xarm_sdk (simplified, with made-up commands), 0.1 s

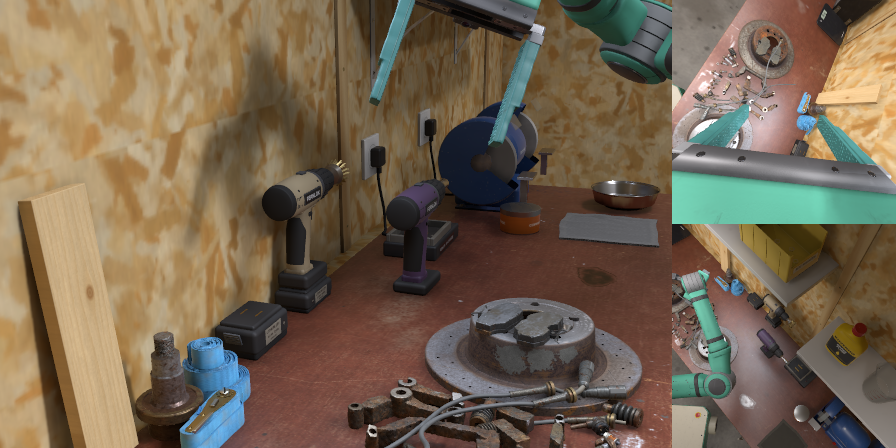R 548 -254 1252, 47 21 -86, 83 -43 35, 128. Camera 960 485 1375, -35 -89 -28, -93 37 -3
arm.set_servo_cartesian([547.6, -254.0, 1251.5, 158.1, -22.2, 71.5])
arm.set_gripper_position(850)

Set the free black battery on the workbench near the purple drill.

pass
